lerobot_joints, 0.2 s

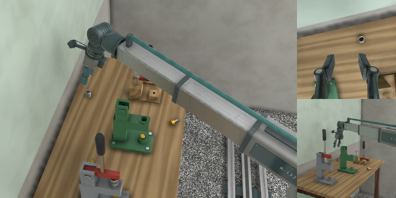R joints 31 92 225 225 8 -78 -22, 892 -470 182, 28 -1 -96, -17 -98 -4, 48. Torso joints 637. Camera 570 428 1127, 5 -66 -75, -99 -15 6
{"j1.pos": 31.1, "j2.pos": 92.1, "j3.pos": 224.6, "j4.pos": 224.6, "j5.pos": 8.2, "j6.pos": -78.1, "j7.pos": -21.6, "grip.pos": 50, "t1.pos": 637.3}

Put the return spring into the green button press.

{"j1.pos": 34.5, "j2.pos": 87.9, "j3.pos": 231.0, "j4.pos": 231.0, "j5.pos": 14.1, "j6.pos": -72.0, "j7.pos": -40.7, "grip.pos": 50, "t1.pos": 637.3}
